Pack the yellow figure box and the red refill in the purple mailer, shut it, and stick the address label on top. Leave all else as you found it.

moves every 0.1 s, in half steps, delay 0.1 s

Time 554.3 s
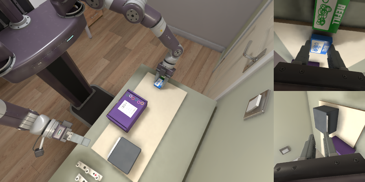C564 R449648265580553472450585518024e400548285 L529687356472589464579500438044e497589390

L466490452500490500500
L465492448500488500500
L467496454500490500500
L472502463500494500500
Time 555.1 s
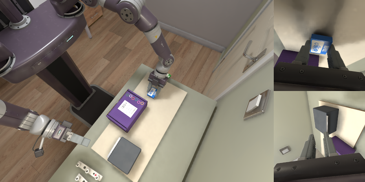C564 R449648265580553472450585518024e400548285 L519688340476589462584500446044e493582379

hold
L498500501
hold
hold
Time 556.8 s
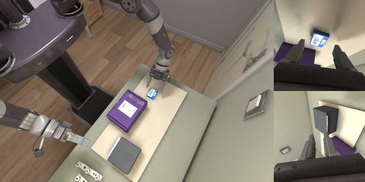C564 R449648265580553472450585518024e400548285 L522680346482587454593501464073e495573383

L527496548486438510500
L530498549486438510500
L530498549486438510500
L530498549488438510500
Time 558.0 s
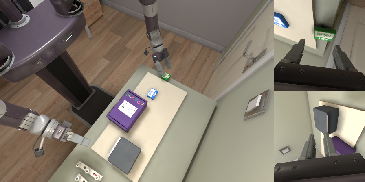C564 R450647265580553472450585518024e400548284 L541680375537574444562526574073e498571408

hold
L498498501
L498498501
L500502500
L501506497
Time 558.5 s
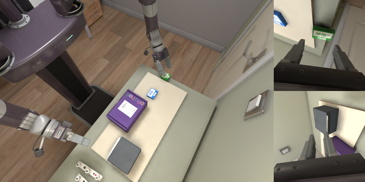C564 R449648265580553472450585518024e400548284 L541680375538574444561526575073e498571408

L505514494
L506522492
L506526492
L501526491
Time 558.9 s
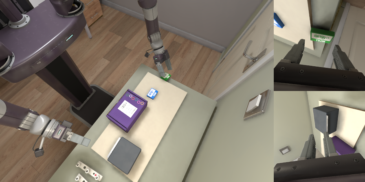C564 R449648265580553472450585518024e400548284 L543684374537574444561526575073e498575407

L501522489500498500500
L501518491
L500514494
L501510496
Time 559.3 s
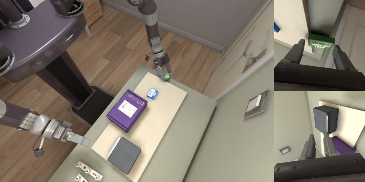C564 R449648265580553472450585518024e400548284 L543689372538574444560526575073e498580405

hold
L500500500
hold
hold
hold
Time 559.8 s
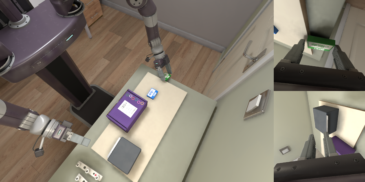C564 R449648265580553472450585518024e400548284 L544691371538574444560526576073e498582405

L496498501500500500497
L496498499500500500496
hold
L500498500500500500497
hold
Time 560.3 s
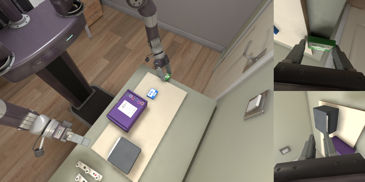C564 R449648265580553472450585518024e400548284 L543691371538574444560526576066e498582405

L498498501500500500497
hold
L498498501499500498497
hold
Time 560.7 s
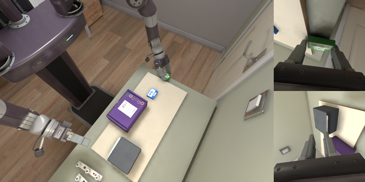C564 R449648265580553472450585518024e400548284 L544691371538574444560526576063e498582405

L495496497500500500497
hold
L497498499500502500500
L497496499
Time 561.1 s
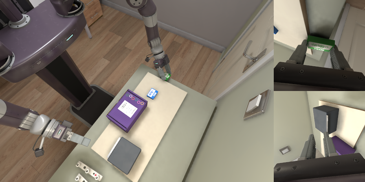C564 R450648265580553472450585518024e400548284 L544691371538574445560526576059e498582405

L495490497
L494482494
L491476490501498497500
L485476484507496496500
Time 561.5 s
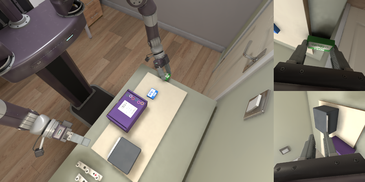C564 R449648265580553472450585518024e400548284 L543688370538574445560526576059e498579404

L479480473514492490500
L472486465517490486500
L465492463521488485500
L467498466521488487500
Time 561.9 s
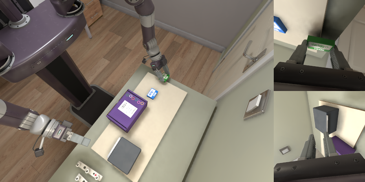C564 R449648265580553472450585518024e400548284 L539685366545576453558515580059e496574396

L473502473517490488500
L481508481510492493500
L490512488
L494514494
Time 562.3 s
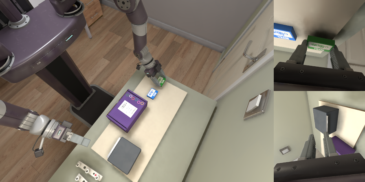C564 R449648265580553472450585518024e400548284 L534686359555577466552501585059e490573383

L496510499
L498504501
hold
hold
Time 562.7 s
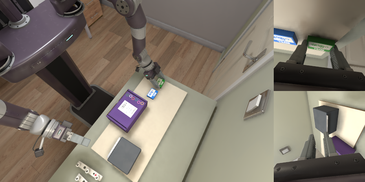C564 R449648265580553472450585518024e400548284 L533688359555577467552500586059e490575382

L498500501500500500511
hold
hold
hold
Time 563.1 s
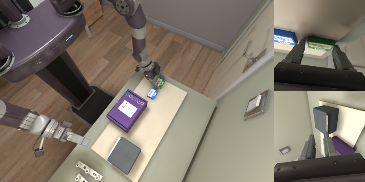C564 R449648265580553472450585518024e400548284 L533689358555577467552500585070e490575382

L498492501
L495484504
L492470507
L488456514499504498500
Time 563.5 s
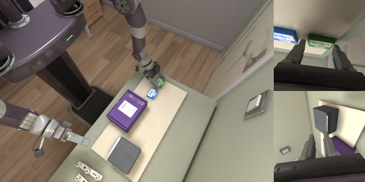C564 R449648265580553472450585518024e400548284 L532687359555577467552500586070e490574382

L489440524499510496500
L491428538497520497500
L493420550497528497500
L495416558496532495500
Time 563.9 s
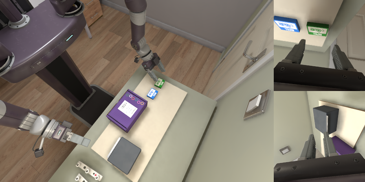C564 R449648265580553472450585518024e400548284 L530673365553575460560500580070e491563388

L497414559494536495500
L497416559494536495500
L497430551496530495500
L497450537497522497500
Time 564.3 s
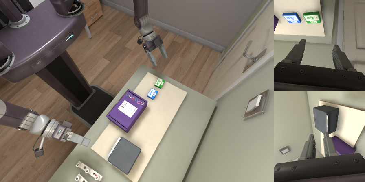C564 R449647265580553472450585518024e400548284 L530654378543571445579500561070e490545410

L498470520497512499500
L499488509
L498496501500502500500
L498498501
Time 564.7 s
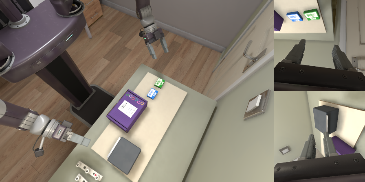C564 R449648265580553472450585518024e400548284 L530651381540571442582500557070e489542413

hold
hold
hold
hold
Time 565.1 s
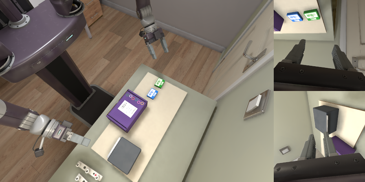C564 R449648265580553472450585518024e400548284 L530651381540571442583500556070e489542414

hold
hold
hold
hold
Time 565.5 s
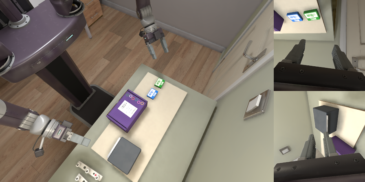C564 R449648265580553472450585518024e400548284 L530651381540571442583500556070e489542414

done
